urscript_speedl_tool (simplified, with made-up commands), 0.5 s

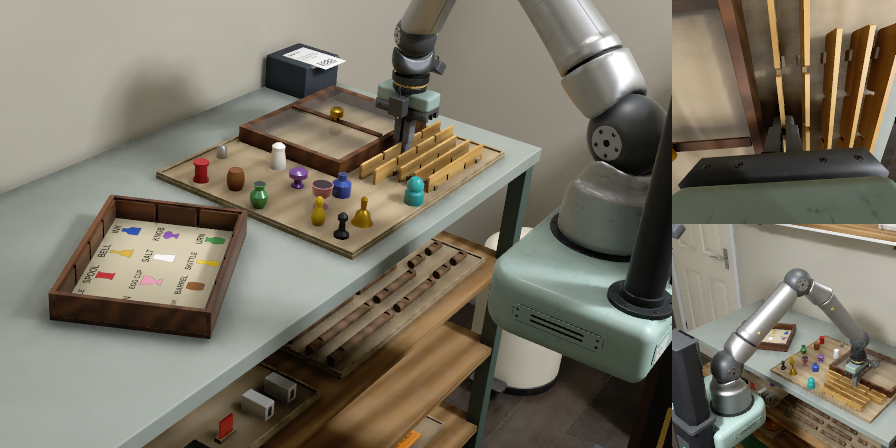R 193 808 1829, 0 100 0, 82 0 -57, 4. Camera 834, 4 47 88, 100 -8 0

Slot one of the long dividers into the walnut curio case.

speedl(in_tool([-0.023, -0.002, -0.108, 0.00, 0.00, 0.00]), a=5)
rq_move(254)
